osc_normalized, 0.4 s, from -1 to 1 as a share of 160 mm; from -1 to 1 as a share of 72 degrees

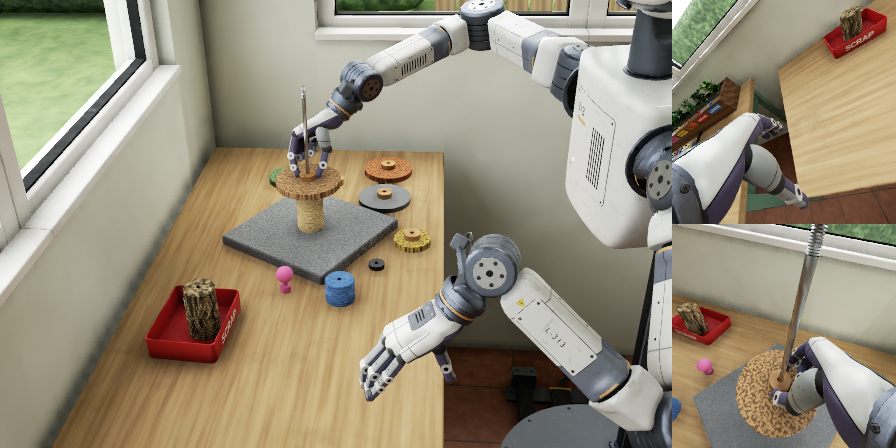R 591 -352 160, 11 46 -88, 97 -24 0, 17, tips 15 25 124, 15 70 125, 7 45 63, -10 43 56, -22 42 51. L 492 320 161, 0 0 -100, -100 0 0, 96, tips 15 12 123, 21 -106 124, 4 -106 125, -13 -107 122, -28 -104 102. Base. Camera 658 1204 958, -7 -86 -51, -99 10 -3

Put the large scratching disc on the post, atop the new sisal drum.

[0.002, 0.001, -0.019, 0.000, 0.000, 0.000, 0.34, 0.002, -0.091, 0.005, -0.003, 0.078, 0.005, 0.000, -0.003, 0.033, 0.002, -0.009, 0.024, -0.001, -0.005, 0.015, 0.000, 0.000, 0.000, 0.000, 0.000, 0.000, -1.00, 0.000, 0.000, 0.000, 0.000, 0.000, 0.000, 0.000, 0.000, 0.000, 0.000, 0.000, 0.000, 0.000, 0.000, 0.000, 0.000, 0.000, 0.000]
